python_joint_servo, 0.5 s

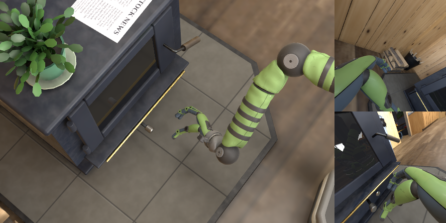R joints 42 78 36 90 31 -86 19, 742 -451 280, 78 -24 -58, -30 -95 0, 64, tips 15 1 145, 23 80 144, 6 81 144. L joints 13 51 5 122 -25 -54 62, 668 99 441, 41 -84 -34, -87 -48 12, 118, tips 15 27 141, 23 -110 144, 6 -110 144. Torso joints 40. Camera 761 195 1996, 1 -38 -92, -99 11 -5
right.servo_j([0.725, 1.363, 0.631, 1.577, 0.535, -1.501, 0.339])
right.gripper.move(0.064)
right.move_thumb(0.015, 0.001, 0.145)
right.move_index(0.023, 0.080, 0.144)
right.move_middle(0.006, 0.081, 0.144)
left.servo_j([0.224, 0.890, 0.094, 2.126, -0.442, -0.950, 1.084])
left.gripper.move(0.118)
left.move_thumb(0.015, 0.027, 0.141)
left.move_index(0.023, -0.110, 0.144)
left.move_middle(0.006, -0.110, 0.144)
torso.move(0.040)

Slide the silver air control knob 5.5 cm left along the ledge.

right.servo_j([0.615, 1.495, 0.659, 1.267, 0.629, -1.466, 0.234])
right.move_thumb(0.015, 0.001, 0.146)
right.move_index(0.023, 0.079, 0.144)
right.move_middle(0.006, 0.080, 0.144)
left.servo_j([0.226, 0.893, 0.094, 2.124, -0.445, -0.952, 1.084])
torso.move(0.042)
